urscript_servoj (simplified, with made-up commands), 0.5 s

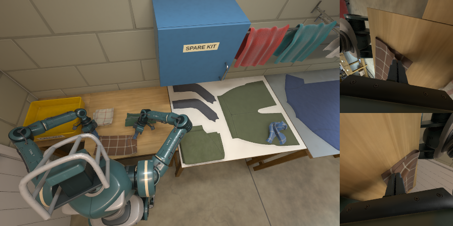R joints 103 40 -125 102 -36 62 -48, 351 -102 32, -48 48 -73, -84 0 55, 2. L joints 102 42 -122 96 136 -78 132, 369 163 34, -54 -30 -78, 82 -1 -57, 2. Torso joints 323. Base. Camera -53 -295 1080, 48 -6 -87, -9 -100 2
right: servoj([1.8029, 0.6990, -2.1882, 1.7875, -0.6297, 1.0735, -0.8336])
right: rq_move(251)
left: servoj([1.7754, 0.7282, -2.1208, 1.6684, 2.3674, -1.3587, 2.3060])
left: rq_move(251)
set_torso([0.323])
set_base([0.000, 0.000, 0.0000])

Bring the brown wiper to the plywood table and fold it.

right: servoj([1.7914, 0.7050, -2.1891, 1.7735, -0.6334, 1.0795, -0.8454])
right: rq_move(255)
left: servoj([1.7661, 0.7217, -2.1205, 1.6570, 2.3649, -1.3559, 2.3001])
left: rq_move(255)
